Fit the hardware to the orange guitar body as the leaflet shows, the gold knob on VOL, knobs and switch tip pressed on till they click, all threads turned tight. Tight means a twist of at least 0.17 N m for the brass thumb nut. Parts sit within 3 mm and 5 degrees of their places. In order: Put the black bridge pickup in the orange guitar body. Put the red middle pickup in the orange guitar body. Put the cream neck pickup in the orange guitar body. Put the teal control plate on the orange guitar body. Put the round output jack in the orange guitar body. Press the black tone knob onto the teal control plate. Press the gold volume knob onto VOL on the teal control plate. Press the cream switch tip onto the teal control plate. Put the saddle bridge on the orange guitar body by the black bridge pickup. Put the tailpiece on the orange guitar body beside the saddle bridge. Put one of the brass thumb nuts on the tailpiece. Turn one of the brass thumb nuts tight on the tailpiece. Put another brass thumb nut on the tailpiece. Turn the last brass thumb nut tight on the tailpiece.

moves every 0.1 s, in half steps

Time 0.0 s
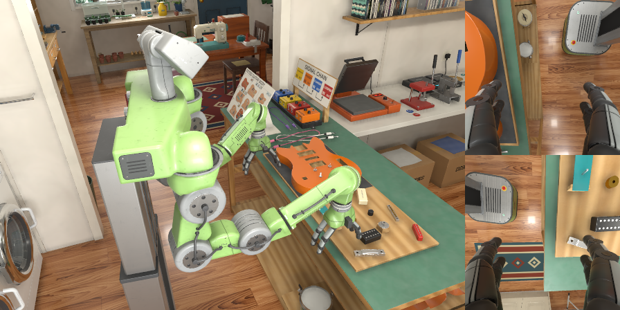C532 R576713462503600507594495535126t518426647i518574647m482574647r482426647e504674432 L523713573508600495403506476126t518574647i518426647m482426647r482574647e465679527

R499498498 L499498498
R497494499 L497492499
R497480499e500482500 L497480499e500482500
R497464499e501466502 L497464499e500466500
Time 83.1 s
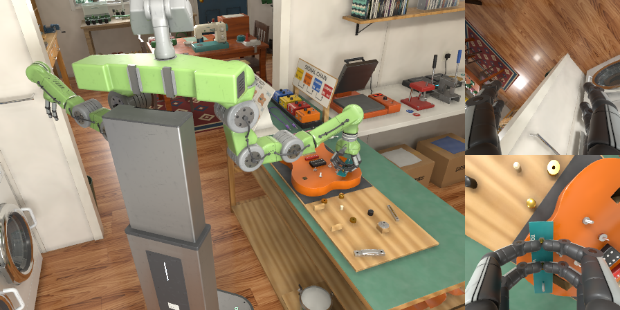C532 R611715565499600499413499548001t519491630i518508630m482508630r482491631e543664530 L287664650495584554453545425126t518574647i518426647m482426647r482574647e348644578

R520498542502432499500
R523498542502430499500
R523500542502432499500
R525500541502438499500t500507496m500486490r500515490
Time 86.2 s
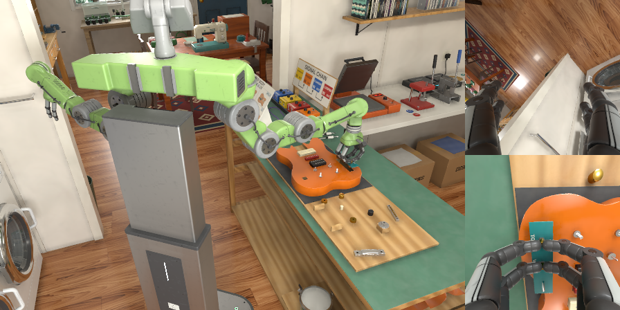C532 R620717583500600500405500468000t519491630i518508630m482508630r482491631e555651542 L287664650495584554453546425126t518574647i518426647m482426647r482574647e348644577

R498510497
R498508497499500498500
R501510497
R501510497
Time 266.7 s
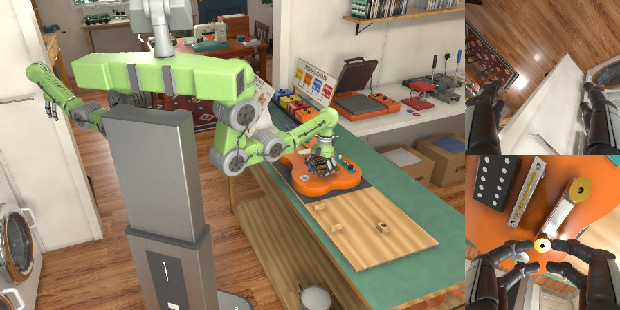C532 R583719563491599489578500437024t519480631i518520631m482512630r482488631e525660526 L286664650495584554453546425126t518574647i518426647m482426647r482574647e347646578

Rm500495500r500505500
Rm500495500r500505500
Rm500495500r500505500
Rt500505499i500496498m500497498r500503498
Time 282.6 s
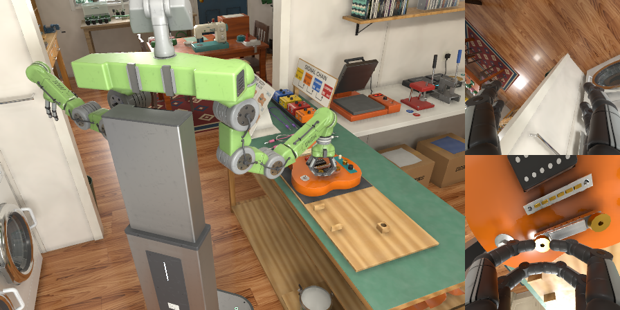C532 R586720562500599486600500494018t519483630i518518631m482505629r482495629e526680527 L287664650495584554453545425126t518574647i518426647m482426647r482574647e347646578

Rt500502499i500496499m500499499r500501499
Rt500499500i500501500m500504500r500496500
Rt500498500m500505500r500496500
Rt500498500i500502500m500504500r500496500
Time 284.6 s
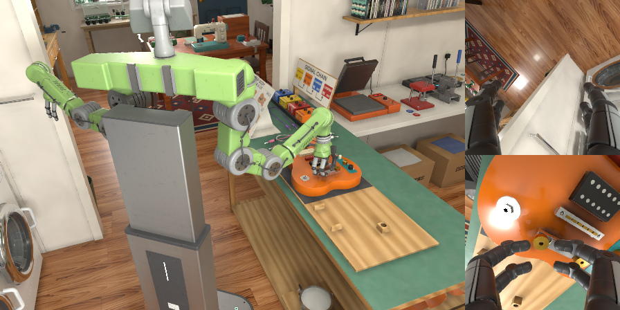C532 R590718564512599492556500583033t519476631i518524631m482524631r482476631e524680526 L286664650495584554453546425126t518574647i518426647m482426647r482574647e347646578

R505500513500386500500
R504500514500388500500
R501500513500388500500
R496502512501386502500
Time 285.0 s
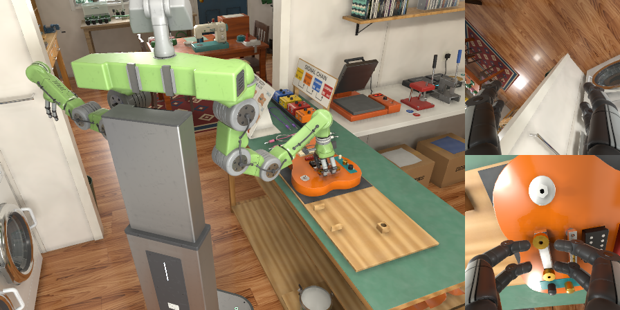C532 R591718568514599503473501596033t519476631i518524631m482524631r482476631e522680524 L286664650495584554453546425126t518574647i518426647m482426647r482574647e347646578

R493500511501386502500
R492498510502386499500
R488500507502386499500
R486500504500386500500
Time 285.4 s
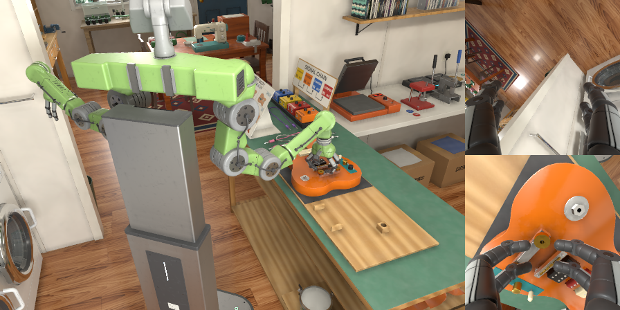C532 R588718571506599513409500542033t519476631i518524631m482524631r482476631e522677523 L287664650495584554453546425126t518574647i518426647m482426647r482574647e347646578

R486500499500386500500
R486500497500388500500
R484500493500388500500
R487500489500386500500
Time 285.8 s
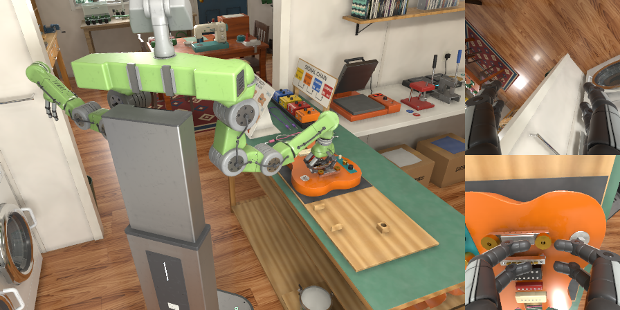C532 R584718571495599513409500459033t519476631i518524631m482524631r482476631e524672523 L287664650495584554453546425126t518574647i518426647m482426647r482574647e347646578

R490500487501386502500
R492498486501386502500
R493498484500386500500
R496500481500386500500
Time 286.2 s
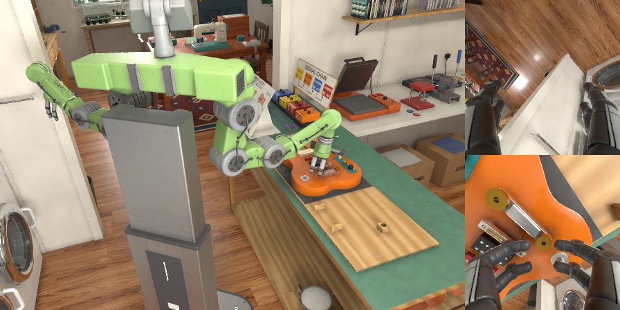C532 R582718568486599504472500404033t519476631i518524631m482524631r482476631e526665525 L287664650495584554453546425126t518574647i518426647m482426647r482574647e347646578

R500500481500386500500
R504498484500390500500
R505500485500402500500
R506502487500420500500e498492504
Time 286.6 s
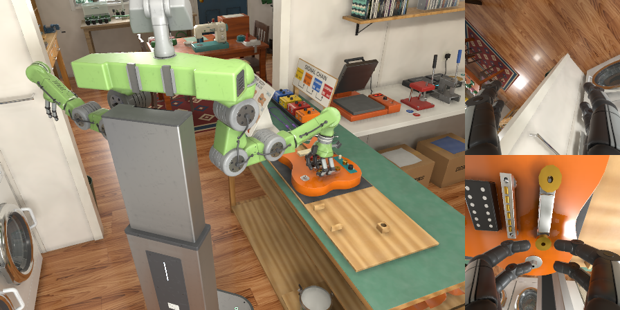C532 R582718564488599493550500413033t519476631i518524631m482524631r482476631e526659526 L286664650495584554453546425126t518574647i518426647m482426647r482574647e347646578

R506504490500440500500e499510503 Le500498500
R506506494500458500500
R504506495500476500500
R504504495500488500500
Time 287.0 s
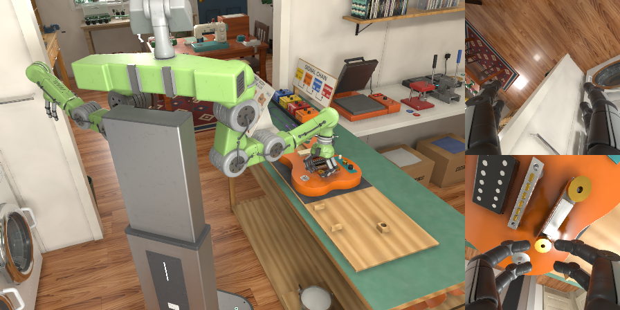C532 R583719563491599489576500435033t519476631i518524631m482524631r482476631e526660526 L287664650495584554453546425126t518574647i518426647m482426647r482574647e347646578

hold
hold
Rt500501500i500499500m500499500r500501500
Rt500505500i500495500m500495500r500505500
Ri500495500
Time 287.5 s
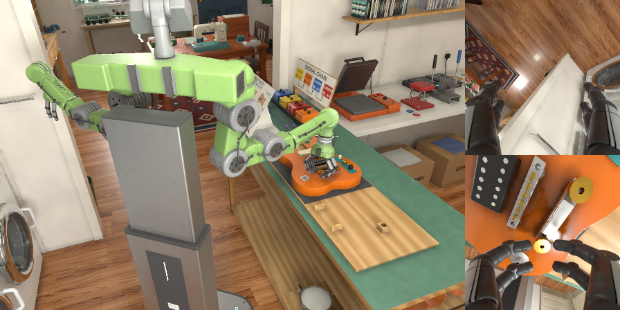C532 R583720563491599489577500437030t519478631i518523631m482523631r482477631e526660526 L286664650495584554453546425126t518574647i518426647m482426647r482574647e347646578

Ri500495500m500495500r500505500
Rt500502500i500495500m500495500r500505500
Rt500502500i500495500m500495500r500505500
Rt500498500i500500499m500495500r500505500
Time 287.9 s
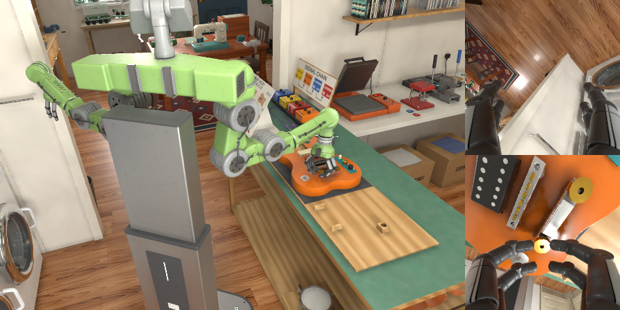C532 R583720563491599489577500437021t519481631i518518631m482516631r482484631e526660526 L287664650495584554453546425126t518574647i518426647m482426647r482574647e347646578

Ri500501499m500495500r500505500
Rm500495500r500505500
Rm500495500r500505500
Rm500495500r500505500
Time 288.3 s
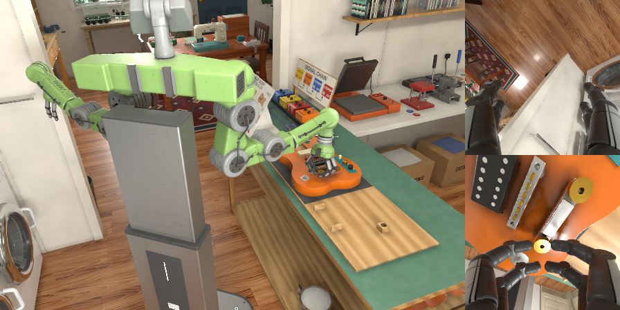C532 R583720563491599489577500437025t519479631i518519631m482510631r482490631e526660526 L287664650495584554453546425126t518574647i518426647m482426647r482574647e347646578

Rm500495500r500505500
Rm500495500r500505500
Rt500508497i500493497m500494496r500506496
Rt500514495i500484493m500487491r500513491
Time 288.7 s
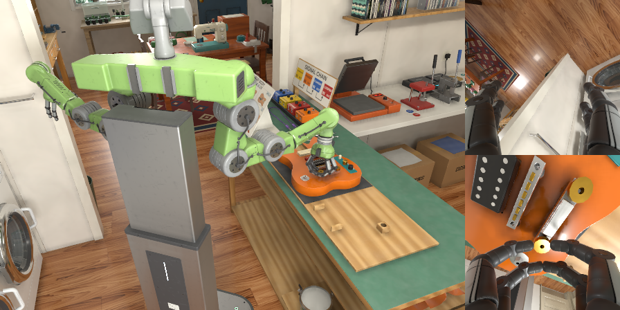C532 R583720563491599489577500437022t519481630i518519630m482506631r482494631e526660526 L287664650495584554453546425126t518574647i518426647m482426647r482574647e347646578

Rt500517492i500478488m500481485r500519485
Ri500479488
R499500498500508500500i500477487m500480486r500520486
R500500500500522500500
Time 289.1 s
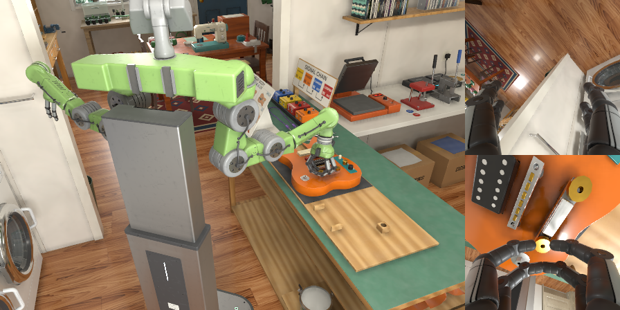C532 R583720563491599489574500433018t519484630i518518631m482505629r482495629e526660526 L286664650495584554453546425126t518574647i518426647m482426647r482574647e347646578

R498502501500544500500i500477486
R496502505500566500500
R496502509500586500500
R497502511502600499500
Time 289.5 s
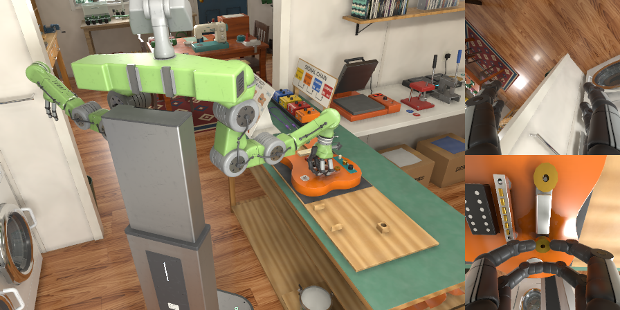C532 R582720565487599495529499404018t519484631i518518631m482505629r482495629e526663526 L286664650495584554453546425126t518574647i518426647m482426647r482574647e347646578

R498502513502608499500
R502502515501610502500
R505500513501610502500
R508500514500608500500
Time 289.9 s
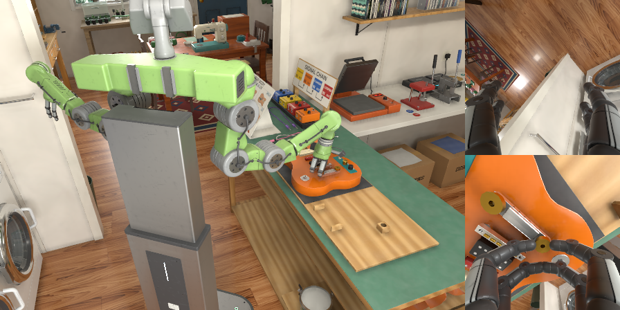C532 R582720569488599507449500414018t519484631i518518631m482505630r482495629e526670524 L287664650495584554453546425126t518574647i518426647m482426647r482574647e347646578

R510502513500608500500
R513500511502610499500
R514500508502610499500
R516500507500610500500
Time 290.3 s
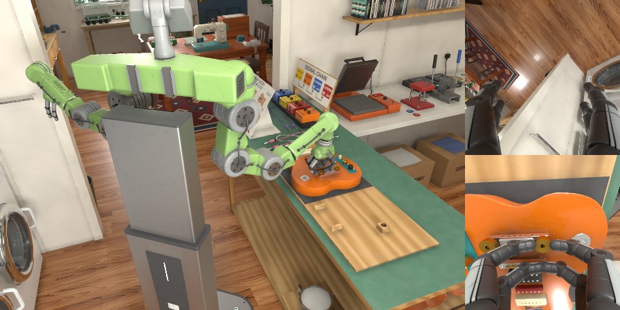C532 R585720570498599513402500480018t519484631i518518631m482505630r482495629e524678523 L286664650495584554453546425126t518574647i518426647m482426647r482574647e347646578

R516500504501610502500
R516500500502608499500
R517500497500608500500
R516500495500610500500
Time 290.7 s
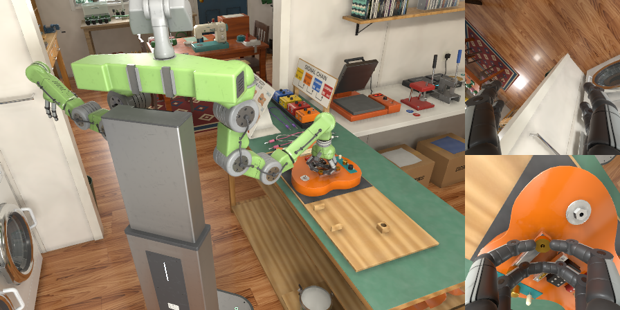C532 R589720570508599511419500558018t519484631i518518631m482505630r482495629e523683523 L286664650495584554453546425126t518574647i518426647m482426647r482574647e347646578

R514500492500610500500
R513500490500610500500
R510500489500610500500
R508500486499610498500
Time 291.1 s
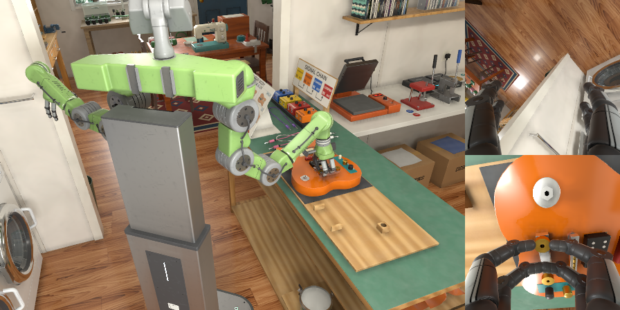C532 R590720567514599501488500599018t519483631i518517631m482505630r482495629e523685524 L286664650495584554453546425126t518574647i518426647m482426647r482574647e347646578

R505500485499610498500e505496509
R501500486500610500500
R499500487500610500500
R496500489500610500500e510488508 Le500502500
